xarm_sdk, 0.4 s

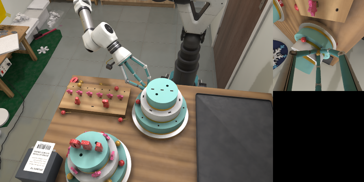R 488 -170 927, 33 71 -62, -93 35 -9, 13, tips 0 -14 198, 11 6 198, -11 6 198. Base. Camera 1039 -29 1638, -58 -20 -79, -27 96 -4
arm.set_servo_cartesian([487.9, -170.3, 927.2, -171.4, 51.3, -103.8])
arm.set_gripper_position(63)
arm.move_thumb(0.0, -14.1, 198.3)
arm.move_index(10.7, 5.7, 198.2)
arm.move_middle(-11.0, 5.6, 198.3)
base.move(0.0, 0.0, 0.0)

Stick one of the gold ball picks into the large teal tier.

arm.set_servo_cartesian([487.5, -169.9, 923.3, -171.2, 51.3, -103.7])
arm.set_gripper_position(1)
arm.move_thumb(0.0, -7.1, 195.3)
arm.move_index(3.4, 0.2, 195.3)
arm.move_middle(-2.9, 0.6, 195.3)
base.move(0.0, -0.1, 0.0)
